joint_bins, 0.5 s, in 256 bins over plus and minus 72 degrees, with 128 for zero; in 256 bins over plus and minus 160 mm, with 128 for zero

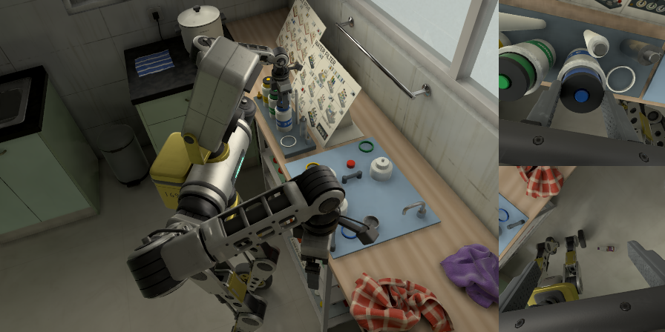R joints -16 138 44 92 -42 102 -146, 368 -270 479, 0 0 -100, 0 -100 0, 110. L joints 67 137 -89 114 -80 70 7, 104 569 172, 1 0 -100, 51 -86 0, 50. Torso joints 446. Base. Camera 412 -639 1158, -26 63 -74, 96 26 -12

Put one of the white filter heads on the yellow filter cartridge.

128 128 128 128 128 128 128 255 128 128 129 128 128 128 129 154 128 128 128 128
